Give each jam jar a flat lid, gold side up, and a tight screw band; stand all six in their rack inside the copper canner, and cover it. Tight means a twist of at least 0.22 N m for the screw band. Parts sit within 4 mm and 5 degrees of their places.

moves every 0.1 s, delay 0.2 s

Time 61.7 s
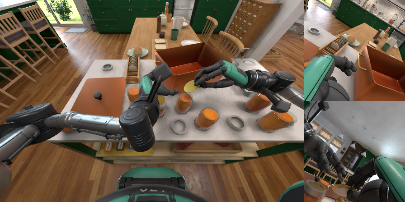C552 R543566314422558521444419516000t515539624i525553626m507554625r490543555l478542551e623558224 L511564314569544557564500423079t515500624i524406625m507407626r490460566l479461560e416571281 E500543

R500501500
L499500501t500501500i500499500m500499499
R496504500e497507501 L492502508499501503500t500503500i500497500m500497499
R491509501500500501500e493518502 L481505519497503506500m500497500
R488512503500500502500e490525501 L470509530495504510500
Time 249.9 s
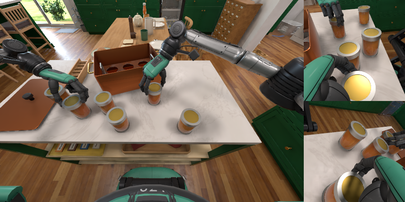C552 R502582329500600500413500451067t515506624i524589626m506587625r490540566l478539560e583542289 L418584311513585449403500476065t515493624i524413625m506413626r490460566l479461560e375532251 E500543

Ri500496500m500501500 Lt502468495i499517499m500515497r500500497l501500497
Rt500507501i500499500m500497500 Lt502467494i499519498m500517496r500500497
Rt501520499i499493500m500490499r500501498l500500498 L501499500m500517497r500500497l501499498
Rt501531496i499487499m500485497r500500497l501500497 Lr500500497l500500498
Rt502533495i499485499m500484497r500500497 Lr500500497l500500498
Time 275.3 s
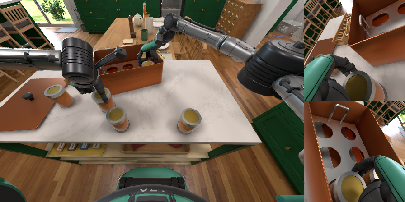C552 R496580372499600500410500544079t515500624i524594626m507593626r490542560l478541553e566536295 L449576314500600500567500426062t515492624i524415625m507416625r490458556l478458551e387514267 E500543

R502463496500499500500t500497501i500503500m500504500r500500502 L512459511501513500500e501486495
R506455488500496500500t500497500i500504500m500504500r500500502l501499503 L513454513500515500500e502484495
R513461474500491500500 L514451516500517500500e504485497
R521478458500485500500t500499500r500499501l500500501 L514452519500518500500e505486498
R528495447500481500500r500499501 L514456523500519499500
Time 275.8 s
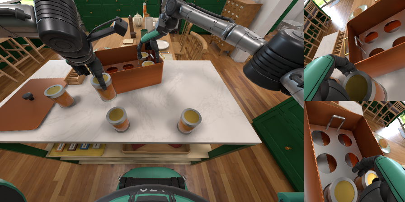C552 R498564367499600500408499539083t515498624i524596625m506596625r490541565l479539559e571529294 L455556321500600500548500412062t515492624i524415625m507416625r490458556l478458551e388508265 E500543

R530504443499480500500r500499501e550509480 L513462527501519499500
R529507443499480500500e545508478 L510470532501518500500
R528509443499480500500e540509477 L508478536501518500500
R528510443499479500500e536510475 L506484540501519500500
R528510443499479500500 L505492543501519500500
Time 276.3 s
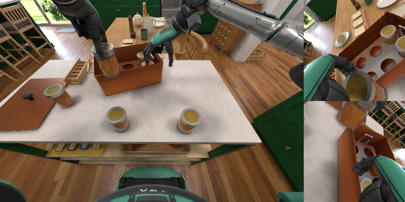C552 R510564341500600501400499509084t515497625i524596625m506596625r490540566l479539559e595532283 L460539334500600500519500402062t515492624i524415625m507416625r490458556l478458551e392504268 E500543

R528511443499480500500 L503498547501518499500
R528512442498480499500 L502506550501518499500
R528511444498480499500 L501510552501517500500
R526510447498481500500e524502470 L500513553501517500500e522511523
R523509453499483500500e520500472 L500512550501516499500e525511523
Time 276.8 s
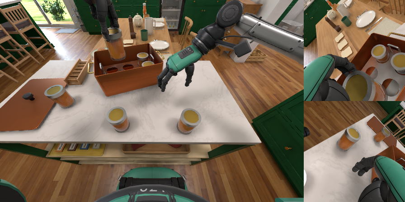C552 R524569312500600501404500474084t515497625i524596625m506596625r490540566l479539559e611537268 L462538359500600499486499401062t515492624i524415625m507416625r490458556l478458551e400508278 E500543

R519507462499486500500e515500477 L500511546501515499500e527512522
R513505473499491500500 L501509539501512500500
R506503487 L500508532501510500500
R502501496499498500500 L500505522501507500500t503467494m499517496
L500503510
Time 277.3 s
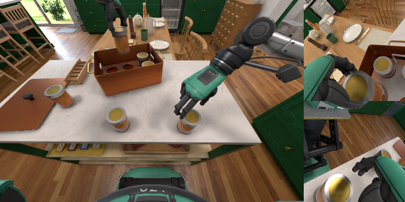C552 R534573293500600501412500452084t515497625i524596625m506596625r490540566l479539559e618537257 L463544384500600499459499409062t515492624i524415625m507416625r490458556l478458551e415514289 E500543

hold
L500498499501500500500
hold
hold
R500509498 L498507500500500499500
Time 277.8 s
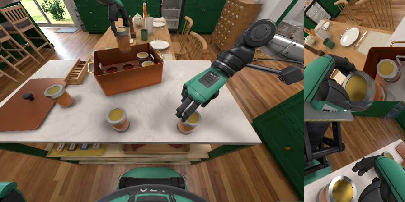C552 R534573293500600500413500451084t515497625i524596625m506596625r490540566l479539559e618537257 L463545387500600500456500410062t516492624i524415625m506416625r490458556l478458551e418515291 E500543

R500518496500501500500t500502500i500497500m500497500 L496516501
R500522496t500504500i500495500m500495500 L496525502
R500519498t500504500i500495500m500495500 L498529501
R501511499t500504500i500494500m500495500 L499531500e492511498
R501504500t500504500i500494500m500495500 L500530499e494511500
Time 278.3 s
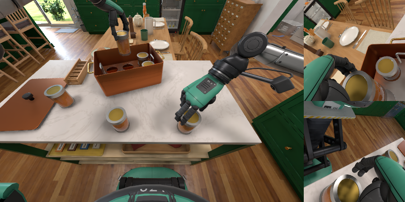C552 R534581292500600500412500452076t515501625i524592625m506592625r490540566l479539559e619539256 L462555387501600500456500410062t516492624i524415626m506416625r490458556l478458551e415520291 E500543

R500500500500500500500t500504500i500495500m500495500 L501525499t501468494e496509500
Rt500504500i500495500m500495500 L500519499e497508500
R500499499t500504500i500499500m500495500 L500509499500499499500e498504500
Rt500499500m500495500 Le499501500
Rt500510500i499494500m500495499r500500499
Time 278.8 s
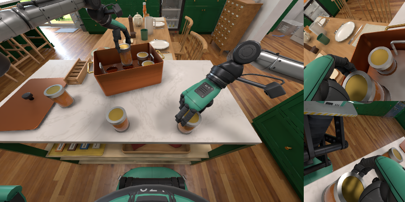C552 R534582292500600500412500452066t515505625i524586625m506585625r490540566l479539559e619540256 L462567387501600500456500410062t515492624i524415626m506416625r490458556l478458551e413524290 E500543

Rt501523498i499487499m500490498r500500497l501501498
Rt502534495i499483499m500486497
Rm500486497r500500497l501500497
Rt502533494i499481498m500483496r500500497l500500498
Rt502533495l500500498
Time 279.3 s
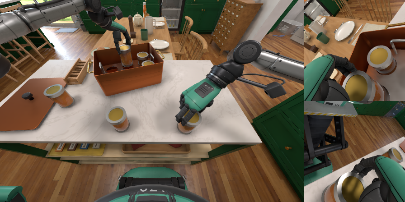C552 R534582292500600500412500452062t515507625i524585625m506584625r490540563l479540557e619540256 L462567387501600500457500410062t515492624i524415626m506416625r490458556l478458551e413524290 E500543

Ri498481498r500500497l500500498
hold
R500497499r500501497l500501498 L500499499
R500489499 L500503499
R500482500l500501498 L500509500t500467495
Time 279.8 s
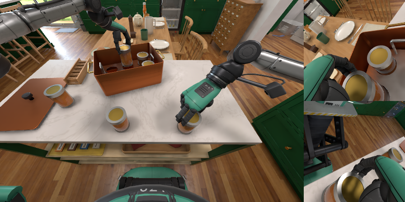C552 R534582292500600500412500452062t515507625i524584625m506584625r490540559l479540554e619540256 L462567387501600500457500410062t515492624i524415626m506416625r490458556l478458551e413524290 E500543

R500485500r499501498l500501498 L500514499
R500491499 L500518499
R500496499 L500520499
Rr500502499 L500519499
L499515499t503467494
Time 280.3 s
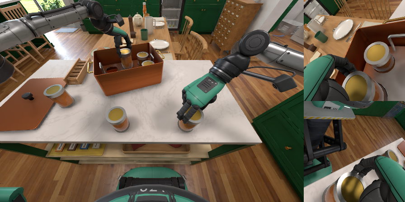C552 R534577292500600500412500452062t515507625i524584625m506584625r490542556l478541551e619538256 L462576387501600500456500410062t513492624i524415626m506416625r490458556l478458551e412528290 E500543

L499511499
L500505499
hold
hold
Lt504467495i498516498
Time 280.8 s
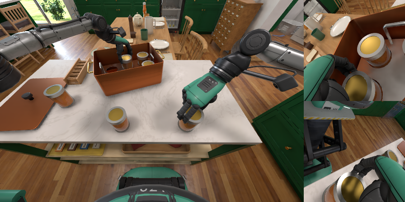C552 R534577292500600500412500452062t515507625i524584625m506584625r490543556l478541551e618538256 L462582387501600500457500410062t513492624i524415626m506416625r490458556l478458551e412530290 E500543

L500499500t503475497i498512499m500513497
Lt501491500i500504500m500504500
L500498499t499500500i501500500m500499500
Lt499501500i501499500m500499500
Lt499501500i500498500m500498500
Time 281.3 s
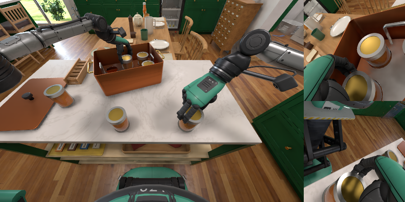C552 R534577292500600500412500452062t515507625i524584625m506584625r490543556l478541551e618538256 L462581387501600500457500410064t514494624i524414626m506415625r490458556l478458551e412530291 E500543

Rt503533495m499484497 Lt500501500i500498500m500498500
Lt500505500i500494500m500495500r500501501l500501501
Lt501505500i500494500m500494500r500503503l500501504
Lt501503500i499497500r500502506l500501503
L499500500l501501506
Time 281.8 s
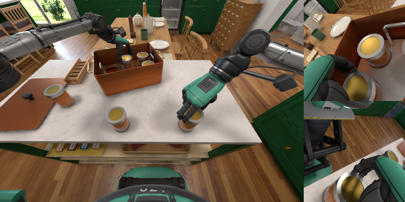C552 R534577292500600500412500452062t516507625i524584625m505583625r490543556l478541551e618538256 L462581387502600500457500410075t514499624i524408626m506410625r490459557l478459552e412530291 E500543

Lt501499500r500500503l501501504
L499500499r500500502l501501504
Lr500500502
Lr500500502
Lr500500502
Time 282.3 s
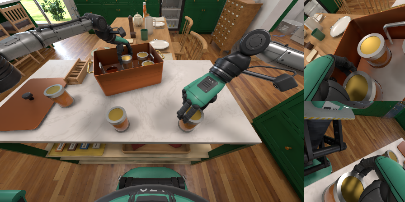C552 R534577292500600500412500452062t516507625i524584625m505583625r490543556l478541551e618538256 L461581387501600500457500410076t515499624i523408626m506408625r490460564l479461559e412530290 E500543

R496495503500502500500 L500490500e501492500
R490490511500506500500e494495510 L500473500
R482483519500510500500e489493518 L495459495500502500500t500504500i500496500m500496500
R476478525500513499500 L485455486500506500500
R471475530500516499500 L472465475500510500500
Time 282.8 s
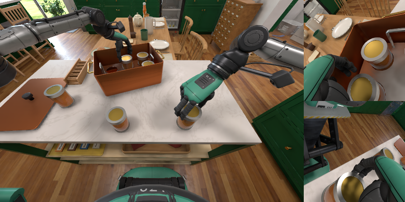C552 R530574297500600500409500459062t516507625i524584625m505583625r490543556l478541551e616538260 L461573387501600500456500410078t515500624i523407626m506407625r490460565l479461559e411526290 E500543

R468472535501518500500 L459481464500514501500
R466470537501519500500t501534495 L451495457500517501500
R465469537501519500500e475484527 L449499454500518500500
R465469537501519500500e472481526 L450500454499518500500
R466469537501520500500e471480523 L450500454499518500500
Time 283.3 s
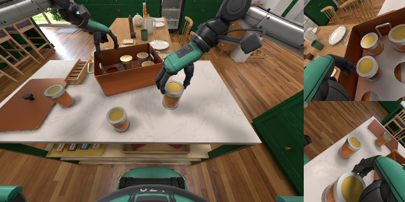C552 R513559316501600499400500492062t516507625i524584625m505583625r490543556l478541551e605532275 L438563367501600501433501426084t515503624i523404626m506404625r490460565l479461559e391526275 E500543

R466470538501520500500e467479522 L450501455499518500500
R466471538501520500500e465479520 L450504455499518500500
R465474539501520500500e464479517 L450507455499518500500
R464478540501520500500 L450510455499518500500
R464483540501520500500 L452514456499518501500
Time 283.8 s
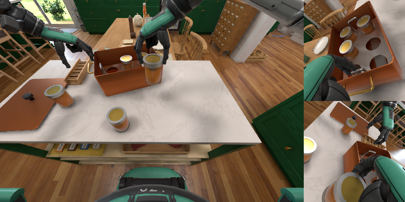C552 R497546334500600498403501524062t515507625i524584625m505583625r490543556l478541551e587522287 L415565346500600501415501447084t515503624i523404626m506404625r490460565l479461559e377530256 E500543

R463487540502521500500 L455517459500518501500
R465494539502520500500 L461518464500515500500
R467500537502518500500 L469517472499512500500
R472505532502515500500 L480513482499508500500
R478507526502512500500e466496501 L491506491499504500500
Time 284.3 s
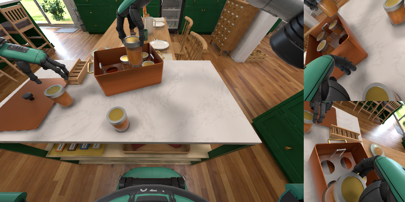C552 R479542355500600498417501556062t515507625i524584625m505583625r490543556l478541551e563515293 L393572328500600501404500473084t515503624i523404626m506404625r490460565l479461559e372533242 E500543

R486506518501509500500 L498501497
hold
hold
hold
hold
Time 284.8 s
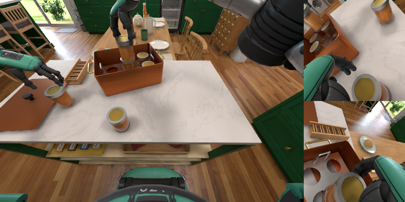C552 R472545363500600499425501566062t515507625i524584625m505583625r490543556l478541551e552515294 L391574325500600500403500476084t515503624i523404626m506404625r490460565l479461559e372533241 E500543

R500498500
R499499500 L500501500
R499506501 L502509499
R499515502500500501500 L504518499t500497500i500502500m500503500
R499524501t501534494m501484497 L503522500t500495500i500504500m500505500
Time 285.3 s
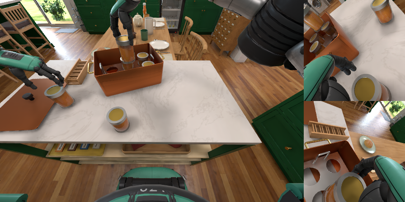C552 R472546363500600500425500566062t515507625i524584625m505583625r490543556l478541551e552515294 L391576325500600500403500476084t515503624i523404626m506404625r490460565l479461559e372533241 E500543

R500529500 L501519500t500495500i500504500
R500531500 L500511499t500495500i500504500m500505500
R500529499 L501503499t500495500i500504500m500505500
R500524499e504509501 Lt500495500i500504500m500505500
R501518499e503505501 L500500499t500495500i500504500m500505500
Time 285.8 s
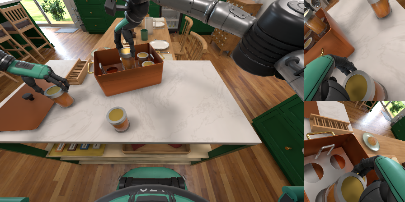C552 R471562364499600499425500566062t514507625i524584625m507584626r490543556l478541551e555523295 L392584325500600500403500476069t515495624i523410626m506412625r490460565l479461559e371534240 E500543

R501509499 Lt500501500i500504500m500505500
Lt500501500i500504500m501500500
Lt500493500i500502500m500503499
Lt501478499i500507500m500508499r500499498l500499498
Rt503533495 Lt502467495i499513499m500514497r500500497l501500497
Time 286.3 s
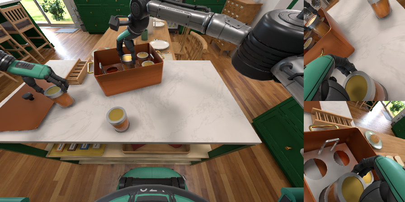C552 R471566364499600500425500566062t514507625i524584625m507584626r490543556l478541551e555524295 L392584325500600500403500476065t515494624i524414625m506415625r490460565l479461559e371534240 E500543

Lt503466495i499515499m500515497r500500497l501500497
Lt503466494i499517499m500518497r500500497l501500498
Lt503467494r500500497l500500498
Ll500500498
Rt504534494 Lr500500497l500500498
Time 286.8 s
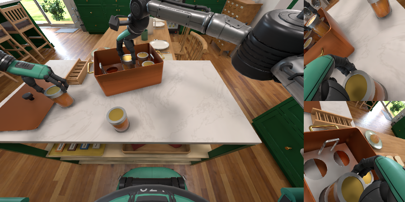C552 R471566364499600500425500566062t515507625i524584625m507584626r490543556l478541551e556524295 L392584325500600500403500476062t515492624i524414626m506415625r490460561l479461555e371534240 E500543

R500499499 L501498499
R501504500 L501489499r500499498l500499498
R502509500 L501482499
R502514499 L500483500
R501517499 L500490499t503467494i498517498r500499499l500499499
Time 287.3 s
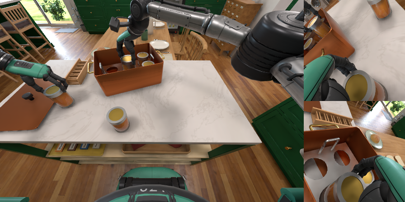C552 R472569364499600499425500566062t516507625i524584625m507583626r490543556l478541551e556525295 L392580325500600500403500476062t515492624i524414626m506415625r490459558l479460552e372534240 E500543

R500519499
R500519499
R500515499 Lr499499499l500499499
R501512499
R501505499
